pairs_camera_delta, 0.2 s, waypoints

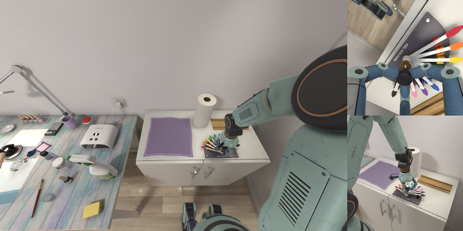R 294 189 667, 13 66 74, -12 -73 67, 22, tips 0 -20 132, 16 9 133, -16 9 132. Base. Camera 697, 0 -65 -76

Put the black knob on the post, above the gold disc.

position x=-3 y=+5 z=+1 rotation rx=-0.1 ry=-0.2 rz=+0.1 grip=-15 thumb thumb_x=+0 thumb_y=+5 thumb_z=-3 index index_x=-8 index_y=-4 index_z=-5 middle middle_x=+7 middle_y=-4 middle_z=-5 | base forward=+0 left=+0 turn_left=+0.0
